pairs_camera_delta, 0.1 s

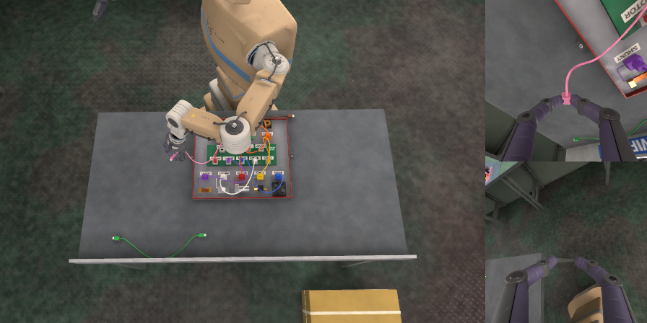R -584 -585 1440, -50 57 66, 9 -72 69, 27, tips 0 -22 146, 0 21 147. L -276 -22 1416, -27 44 85, 76 64 -9, 7, tips 0 13 145, 0 -11 146. Base. Camera 1437, 0 -34 -94

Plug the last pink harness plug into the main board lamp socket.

R: position x=+0 y=+0 z=-1 grip=-1 thumb thumb_x=+0 thumb_y=+0 thumb_z=+0 index index_x=+0 index_y=+0 index_z=-1 | L: position x=+42 y=-20 z=-31 rotation rx=+9.7 ry=+2.6 rz=-3.2 grip=-7 thumb thumb_x=+0 thumb_y=-26 thumb_z=-14 index index_x=+0 index_y=+36 index_z=-23 | base forward=+0 left=+0 turn_left=+0.0
